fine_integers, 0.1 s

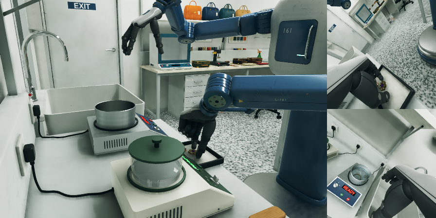R 775 -307 356, 0 0 -100, 100 0 0, 136, tips 21 -15 175, 30 148 177, 6 149 178, -18 150 173, -40 147 146. L 723 80 29, 15 -5 -99, 32 95 0, 26, tips 21 -33 176, 22 -99 178, 8 -62 105, -14 -57 94, -30 -56 85. Camera 1163 705 424, -41 -86 -31, -90 43 2
77517,-30680,35604,-22180,-22198,15,13630,2121,-1549,17527,2994,14844,17698,561,14914,17795,-1781,14968,17270,-3990,14700,14588,72346,8004,2921,4778,29437,-338,2624,2137,-3294,17634,2191,-9851,17778,842,-6244,10528,-1373,-5665,9398,-3025,-5552,8463

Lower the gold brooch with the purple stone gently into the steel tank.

77474,-30681,35640,-22211,-22206,23,13630,2120,-1548,17527,2995,14843,17699,561,14914,17796,-1782,14967,17270,-3990,14700,14588,72320,7842,3025,4131,27688,-564,2352,2137,-3694,17634,2191,-9551,17778,827,-6227,10520,-1373,-5765,9298,-3025,-5552,8363
